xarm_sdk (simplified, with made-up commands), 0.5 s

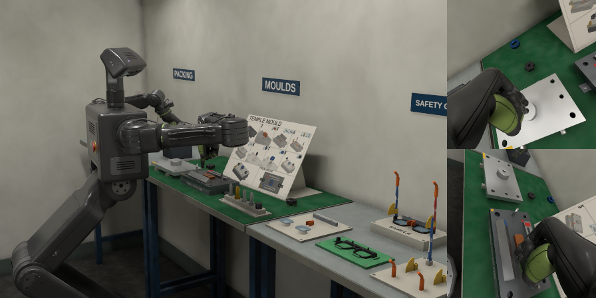R 362 24 100, -7 6 -100, 45 89 2, 0, tips 21 44 80, 17 47 124, 6 44 75, -10 40 66, -22 39 60. L 359 333 133, -11 -17 -98, -97 -18 14, 0, tips 21 -45 80, 17 -48 125, 6 -44 75, -10 -40 66, -22 -38 59. Base. Camera -385 -1927 600, 38 90 -20, 92 -39 -1
right.set_servo_cartesian([362.4, 24.1, 99.5, 178.8, -4.8, 153.3])
right.set_gripper_position(0)
right.move_thumb(21.2, 44.1, 80.4)
right.move_index(17.4, 46.7, 124.1)
right.move_middle(6.2, 43.7, 74.6)
right.move_ring(-10.1, 40.4, 65.8)
right.move_little(-22.4, 38.5, 59.5)
left.set_servo_cartesian([358.9, 332.7, 133.0, 172.1, -8.6, -78.6])
left.set_gripper_position(0)
left.move_thumb(21.4, -44.5, 80.0)
left.move_index(17.2, -47.8, 124.5)
left.move_middle(6.3, -43.6, 74.7)
left.move_ring(-10.1, -40.1, 66.0)
left.move_little(-22.4, -38.4, 59.4)
base.move(0.0, 0.0, 0.0)

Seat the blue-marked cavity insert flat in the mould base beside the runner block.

right.set_servo_cartesian([366.3, 7.2, 99.3, 183.5, -13.3, 123.5])
right.move_thumb(21.2, 44.2, 80.4)
right.move_index(16.8, 48.3, 124.9)
right.move_middle(6.0, 43.9, 73.8)
right.move_ring(-10.1, 40.4, 65.7)
right.move_little(-22.1, 38.5, 60.1)
left.set_servo_cartesian([354.1, 297.7, 124.8, 162.1, -9.7, -60.0])
left.move_thumb(21.4, -44.4, 79.9)
left.move_index(17.5, -48.4, 124.8)
left.move_middle(6.3, -43.6, 74.6)
left.move_ring(-10.2, -40.1, 66.5)
left.move_little(-22.4, -38.4, 59.3)
